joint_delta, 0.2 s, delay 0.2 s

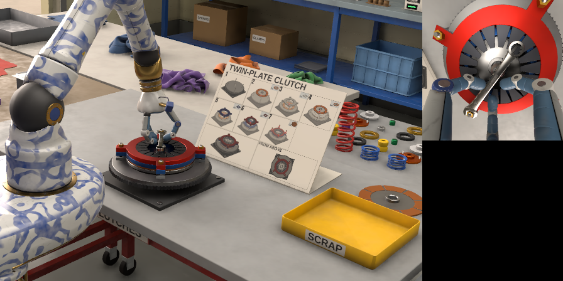R joints -8 37 12 104 -26 43 -99, 516 92 108, 5 -17 -98, -71 69 -15, 29, tips 0 -22 133, 19 11 133, -19 11 132. Torso joints 594. Base. Camera -721 -1141 822, 71 60 -37, 66 -75 6

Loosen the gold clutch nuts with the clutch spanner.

R550521535468545524442501t500500500i499499499m499500500 B500500500
